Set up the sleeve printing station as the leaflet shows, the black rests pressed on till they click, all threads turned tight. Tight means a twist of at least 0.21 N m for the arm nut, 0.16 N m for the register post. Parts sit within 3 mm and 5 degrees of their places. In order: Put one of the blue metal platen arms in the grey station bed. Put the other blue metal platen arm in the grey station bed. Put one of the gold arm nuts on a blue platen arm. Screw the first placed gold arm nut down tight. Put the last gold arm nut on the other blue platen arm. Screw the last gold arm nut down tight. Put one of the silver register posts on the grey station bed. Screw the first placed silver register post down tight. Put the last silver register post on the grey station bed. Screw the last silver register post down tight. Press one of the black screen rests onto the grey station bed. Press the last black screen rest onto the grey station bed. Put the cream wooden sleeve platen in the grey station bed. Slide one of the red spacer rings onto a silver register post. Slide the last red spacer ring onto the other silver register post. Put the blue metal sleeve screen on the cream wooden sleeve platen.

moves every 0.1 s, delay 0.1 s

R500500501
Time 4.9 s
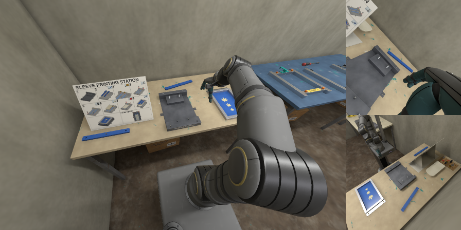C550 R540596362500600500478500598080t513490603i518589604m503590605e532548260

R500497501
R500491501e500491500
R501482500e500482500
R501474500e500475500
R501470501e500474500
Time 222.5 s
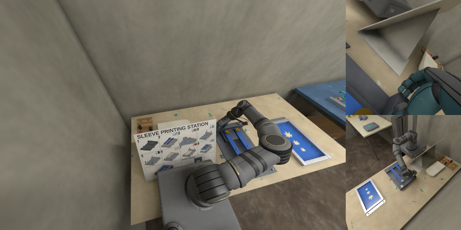C550 R578670358500600500402500480033t512516604i518562605m503562605e589601293

R497500537
R486500534m499494499
R482500518
R482500497i499496500
R489500478
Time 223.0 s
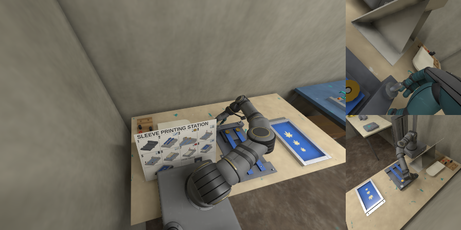C550 R577670368499600500402499480032t513517604i518563605m503562605e584605303

R501499464m500501500
R512500467e513491468
R519499479t504505500e508500483
R518499504t502504500i500501500
R510500527t500501500
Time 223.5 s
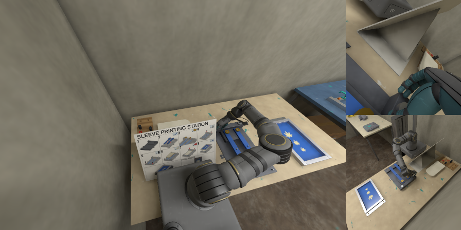C550 R578670358500600500402500480033t513516604i518561606m503562605e589601293

R498501536
R487500533m500494499
R482499518i499495499
R481500498i499495499m500498500
R489500478i500499500
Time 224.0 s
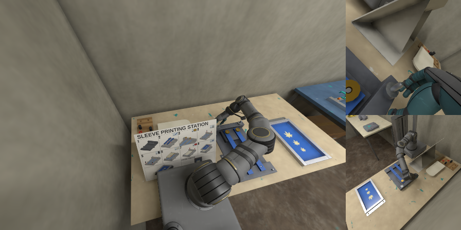C550 R577671368499600500402499480032t513517604i518563606m503562605e584606303

R501500464m500501500
R512499466e514492468
R519499479t505505500
R518499504
R511500528
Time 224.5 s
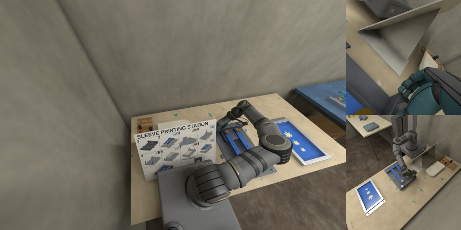C550 R579670358500600500402500480033t512516604i518562606m503562605e589602294

R498500537
R487500533t499500500m500495499
R482499518i499494499m500495499
R481500497m500498500
R489500478
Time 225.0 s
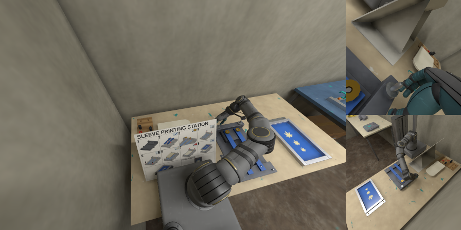C550 R577670368499600500402499480033t513517604i518563606m503562605e584605303

R501500464m500501500
R512499467e514493468
R519499479t505505500
R518499504
R511500527t501501500
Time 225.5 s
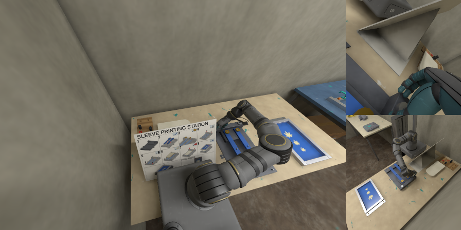C550 R579670358500600500402500480032t512516604i518561605m503562605e589602294

R497500537
R486500533m500494499
R485499523
R489500510
hold
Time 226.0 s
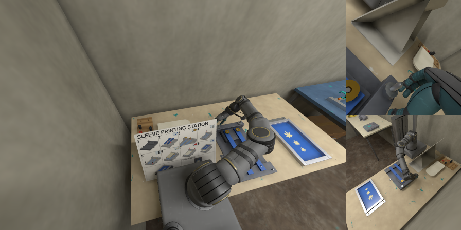C550 R577670369500600500402499480032t513517605i518562605m504561605e584606304

hold
Rm500501500
R500500501
hold
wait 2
R495499491
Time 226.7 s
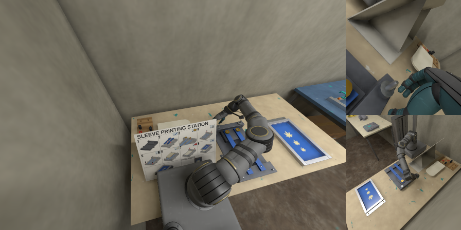C550 R576670370500600500402500480032t513517605i518561605m504562605e584606305

R491499480
R497499467
R507500462
R517500472
R520499490t505506500
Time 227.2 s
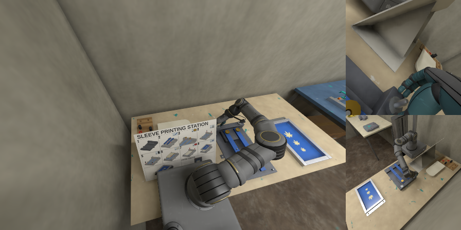C550 R576670360500600500402500480037t509512605i518561605m504562605e588601295

R515500517t502502500
R504500534
R491500536e485516533
R483499528i499498500m499493499
R482500508
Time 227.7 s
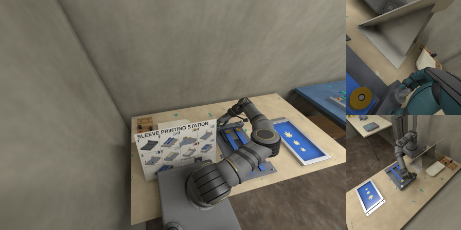C550 R580670366499600500402499479036t513517605i519567606m504564606e586605301

R484500488m500499500
R495500470
R506499463
R516499472t502503500
R520499490t504506500
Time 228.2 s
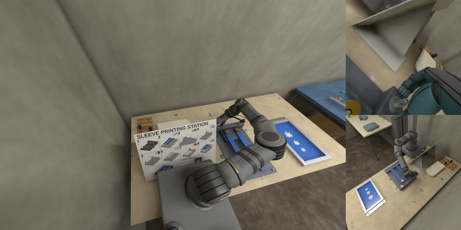C550 R576670361500600500402500480037t510512605i517561605m504561605e588602295

R515500516t501502500
R505501534
R491500536
R483500528m499493499
R482499508m500497499
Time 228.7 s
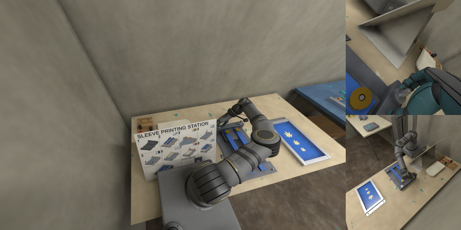C550 R580670366499600500402499479035t513517605i518567606m504564606e586605302

R484500488m500499500
R495500470m500501500e516490468
R506499463m500501500
R516499472
R520499490t504506500
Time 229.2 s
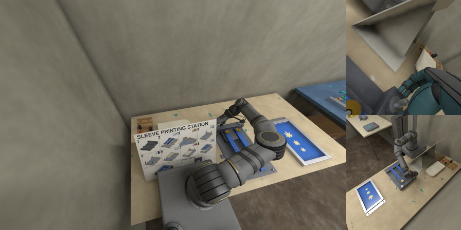C550 R576671359500600500402500480035t511514605i517561605m504562605e589601292

R515500517t501502500
R505500534
R491500536
R484500528m499493499
R481500508i499494499
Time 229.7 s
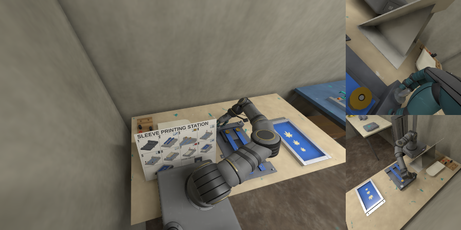C550 R579670367499600500402499479034t513517605i518565606m504563605e585606303

R484500488m500499500
R495499470
R506499463m500501500
R516500472i500501500e511496475
R520500490t505506499e504505493
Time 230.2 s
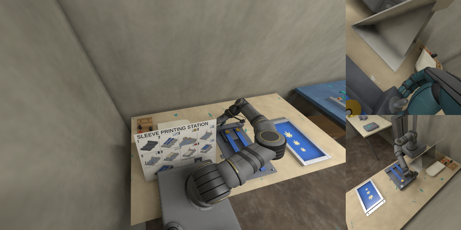C550 R576671360500600500402500480036t509512605i517561605m503561605e588601295

R515500517t501502499
R505500534
R491500536
R485499529m500493499
R487500516i500493500m500497500
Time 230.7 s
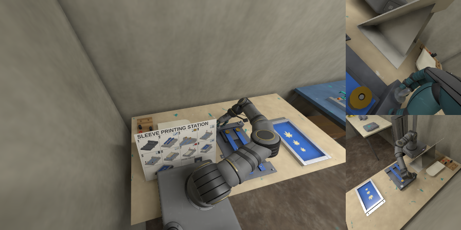C550 R580671366499600500402499479036t513517604i518567606m503564606e586605301

R492500507i500497500m500499500
Ri500499500
hold
Ri500501500
R499499498
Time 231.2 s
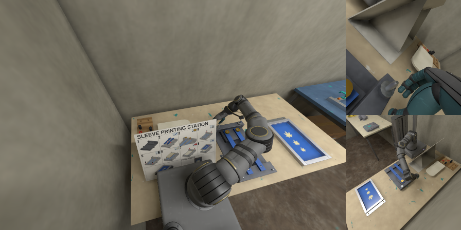C550 R576671370500600500402499480031t513517604i518561605m503561605e584606305

R495499491
R491499481
R496500469
R506500463
R517500472
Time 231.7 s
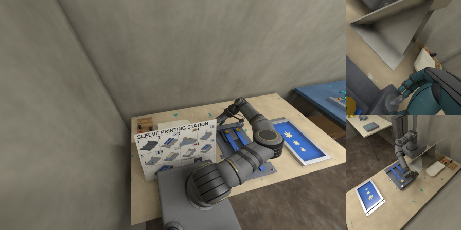C550 R576671361500600500402500480037t509511604i518562605m503561605e588601295

R520499489t505507501e504504493
R515499516t502503500e494512517
R504500534t501501500e486517533
R491500536
R484500528t500499500
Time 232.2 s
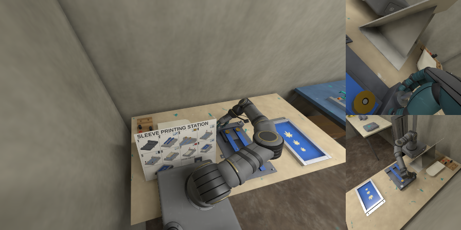C550 R580670364499600500402499479035t513518604i519566606m504565606e587604298

R482500507i499494499
R484500488i500498500
R495499470
R506499463
R516500472
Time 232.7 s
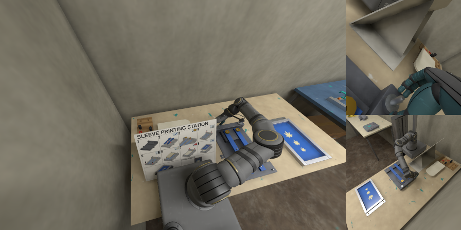C550 R575670362500600500402500480036t508512604i518561605m503561605e587603298

R520500490t504506500
R515500517t501503500
R504500534t500501500
R491499536
R485500527
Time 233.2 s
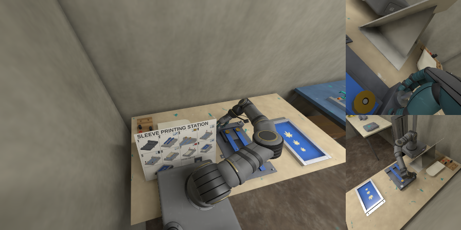C550 R580670364499600500402499479036t513517604i519566606m504565606e587604299

R489500504i499494499
R496500484i500498500e510495482
R501499481
R502499489i500501500
hold
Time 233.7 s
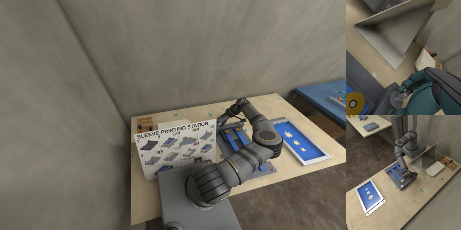C550 R577670364500600500402500480031t513517604i518561606m503561605e587604299

hold
hold
R499500500t500505500i500495500m500495500
hold
Ri500495500m500495500
Rt500499500i500495500m500494500
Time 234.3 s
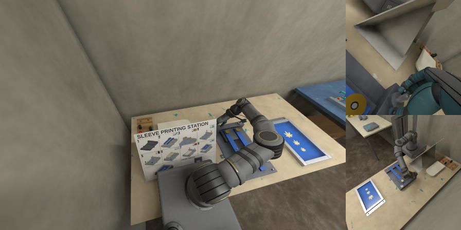C550 R578670363500600500402500480025t513519605i518558605m503557605e587603298

Ri500495500m500495500
Ri499500500m500494500
Rt500508499i500495499m500498499
Rt502525493i499485495m500494497
Rt503532488i499479492m500491495
hold
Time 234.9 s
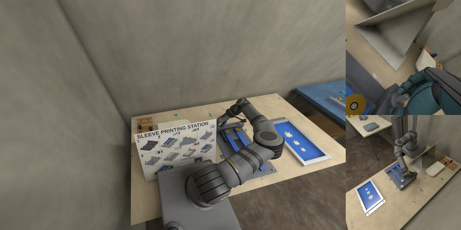C550 R577671363500600500402500480021t512520605i518555606m503553605e587603298

Rt504530488i499479492m501490496
hold
Rt505533485i500476490m501489495
Rt505532486i500477490
Rt505530488i500479492m501490496
Rm501491496
R500499500500504500500t505533485i499477490m501490495
R500499500500512500500t506537482i500474488m501488494
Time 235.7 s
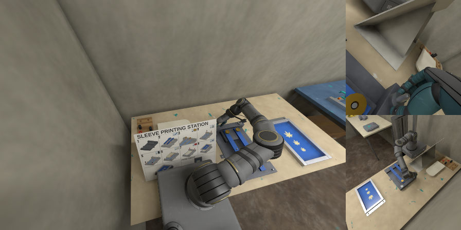C550 R577671363499600500402499480018t512522604i516554605m503551605e587604298

R500499500500518500500t507540479i500472486m501487493
R500499500501522500500
R500499500501522500500
R500498501501522500500t511539479i498473487
R500498501500521500500
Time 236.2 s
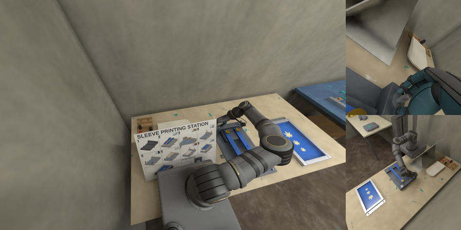C550 R577671363499600500401499511016t506523604i519553605m503552605e590600290

R500498501500520500500
R500498501500517500500t515539479m501486493
R500498501500513500500
R501498501500510499500t517539478
R500500500500497500500
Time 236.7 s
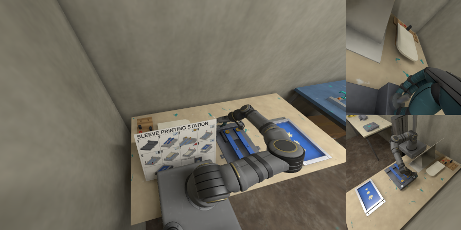C550 R577671363499600500406499533016t505523604i519552605m504552605e591598285

Rt518540478
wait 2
Rt518540477
Rt512526490i498483493m500491496
Rt502505499i500497499m500498499
Rt500499500i500501500m500501500
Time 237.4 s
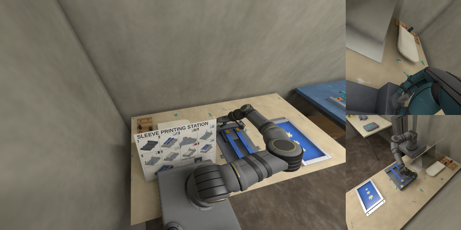C550 R577671363499600500404499529018t506522604i519553605m504552605e591598286

Rt500499500i500502500m500502500
Rt501499500i500502500m500502500
Rt501498500i500502500m500502500
Rt503494500i500507500m500507500
Rt506494500i499509500m500509500
Rt507495501i498509500m500508500
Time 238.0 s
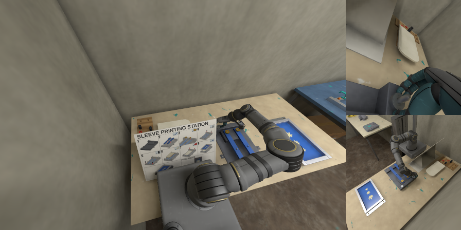C550 R578671363499600500404499530025t506519604i519557605m504556605e591598286

Rt507498501i498507500m500504500
Rt506499501
Rt503503500i500500499
Rt501517497i500489499m500495499
Rt502531490i500479495m500490497
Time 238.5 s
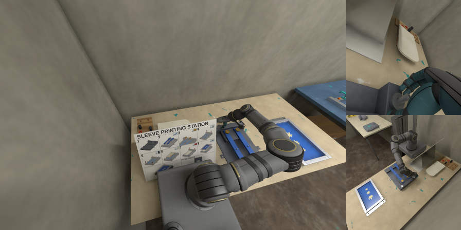C550 R578671363499600500404499530038t514514605i517566605m504564605e591598286

R499500501500498500500t503539482i500474492m500486495
R498499501500491500500t498494501i501504501m500502501
R497499502500483500500t498491501i500506501m500506502
R497498502500474500500t497489502i500507502
R499499502500470500500i500504501
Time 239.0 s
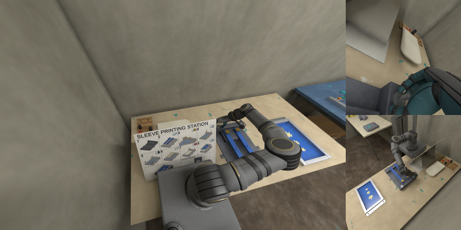C550 R578671363499600500402500521026t514520604i518559605m504559605e590599288

R499499501500470500500t499498500i500500501m500501500
R500499501500475500500t500502500i500498500m500499500
R500499501500485500500m500499500
hold
hold
